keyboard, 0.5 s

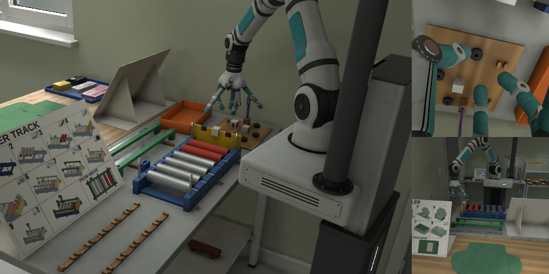R 133 596 1557, -1 100 -1, -40 0 92, 43, tips 0 -30 147, 112 -36 129, 17 24 146, -17 24 146, -112 -37 129. Base. Camera 756, 3 42 91, 100 -7 0

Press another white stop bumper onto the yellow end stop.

> d28 w40 q48
